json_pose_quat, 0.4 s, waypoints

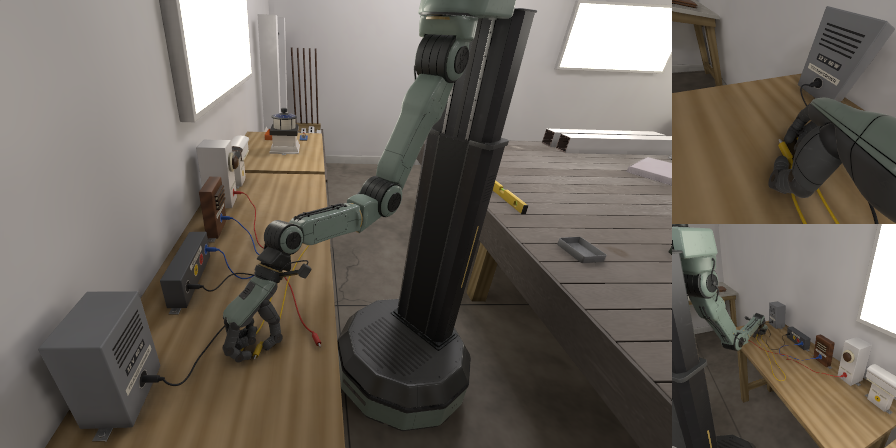R 747 138 -2, 2 34 -94, 100 -5 0, 14, tips 23 33 129, 23 80 130, 8 53 89, -13 48 79. Base. Camera 965 644 627, -56 -67 -49, -78 62 4
{"arm": {"position": [0.747, 0.138, -0.002], "rotation": [0.120, -0.714, -0.679, -0.126], "gripper": 0.014, "thumb": [0.023, 0.033, 0.129], "index": [0.023, 0.080, 0.130], "middle": [0.008, 0.053, 0.089], "ring": [-0.013, 0.048, 0.079]}, "base": [0.000, 0.000, 0.000]}

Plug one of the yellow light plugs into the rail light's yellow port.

{"arm": {"position": [0.747, 0.138, -0.005], "gripper": 0.008, "thumb": [0.022, 0.036, 0.129], "index": [0.024, 0.073, 0.130]}}
